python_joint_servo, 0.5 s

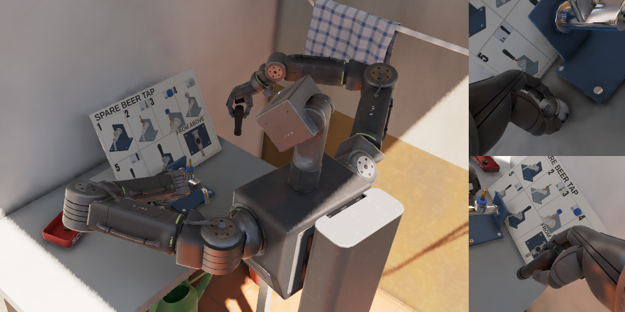R joints -49 121 55 104 108 -49 1, 534 -236 220, 0 0 -100, 79 61 0, 20, tips 14 23 104, 21 56 105, 5 55 105, -9 36 47, -19 35 43. L joints 94 38 -115 122 41 -69 97, 480 92 26, 0 0 -100, -100 5 0, 33, tips 13 -16 104, 20 -62 105, 5 -62 105, -8 -34 53, -17 -33 48. Torso joints 695. Base. Camera -521 727 1130, 59 -54 -60, -63 -77 6
right.servo_j([-0.860, 2.106, 0.955, 1.822, 1.892, -0.859, 0.018])
right.gripper.move(0.020)
right.move_thumb(0.014, 0.023, 0.104)
right.move_index(0.021, 0.056, 0.105)
right.move_middle(0.005, 0.055, 0.105)
right.move_ring(-0.009, 0.036, 0.047)
right.move_little(-0.019, 0.035, 0.043)
left.servo_j([1.640, 0.661, -2.004, 2.127, 0.709, -1.204, 1.688])
left.gripper.move(0.033)
left.move_thumb(0.013, -0.016, 0.104)
left.move_index(0.020, -0.062, 0.105)
left.move_middle(0.005, -0.062, 0.105)
left.move_ring(-0.008, -0.034, 0.053)
left.move_little(-0.017, -0.033, 0.048)
torso.move(0.695)
base.move(0.000, 0.000, 0.000)

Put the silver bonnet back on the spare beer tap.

right.servo_j([-0.860, 2.105, 0.954, 1.822, 1.891, -0.858, 0.018])
right.gripper.move(0.005)
right.move_thumb(0.013, 0.034, 0.101)
right.move_index(0.020, 0.050, 0.104)
right.move_middle(0.005, 0.049, 0.103)
right.move_little(-0.018, 0.035, 0.043)
left.servo_j([1.834, 0.618, -1.969, 2.164, 0.949, -1.342, 1.800])
left.gripper.move(0.018)
left.move_thumb(0.014, -0.028, 0.102)
left.move_index(0.020, -0.055, 0.104)
left.move_middle(0.005, -0.056, 0.103)
left.move_ring(-0.008, -0.033, 0.049)
left.move_little(-0.017, -0.033, 0.045)
